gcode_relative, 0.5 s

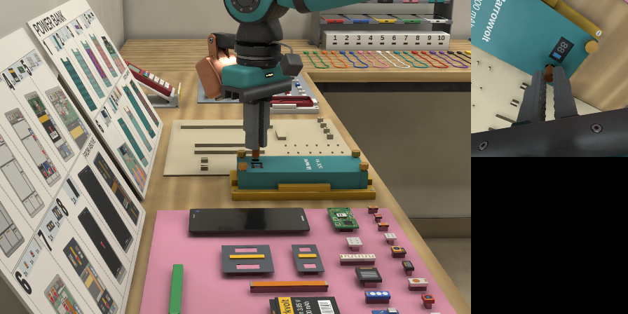R 771 -206 895, 0 0 -100, 54 84 0, 10. Camera 606 818 1208, 18 -93 -31, -98 -19 1

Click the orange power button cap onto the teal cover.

G91 G1 X0.0 Y-0.3 Z-12.1 A0.0 B0.0 C0.0 S0.3
